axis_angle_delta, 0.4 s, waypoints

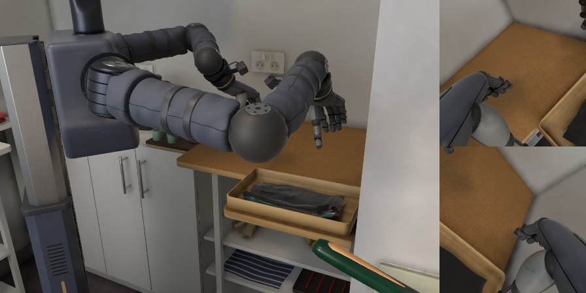R 567 -228 1045, 13 -10 -99, 72 70 2, 96, tips 15 -12 123, 21 104 125, 4 106 125, -12 106 121, -28 104 103. L 450 -41 1037, 8 -15 -99, -93 -37 -2, 96, tips 15 12 123, 21 -106 124, 4 -106 125, -12 -107 121, -28 -101 104. Base. Camera -18 -1061 1421, 32 87 -37, 93 -35 -3

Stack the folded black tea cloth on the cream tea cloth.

right position: 0.3 2.0 1.2; rotation: 0.97 0.25 0.01 1.6; thumb: 0.0 0.0 0.0; index: 0.0 0.2 -0.1; middle: 0.0 0.0 0.0; ring: 0.0 0.0 0.0; little: 0.0 0.1 0.0
left position: 0.9 3.3 0.8; rotation: 0.97 -0.08 0.21 1.7; thumb: 0.0 0.0 0.0; index: 0.0 0.1 0.0; middle: 0.0 0.0 0.0; ring: 0.0 0.0 0.0; little: -0.1 -0.3 -0.2
base: 0.0 0.0 0.0
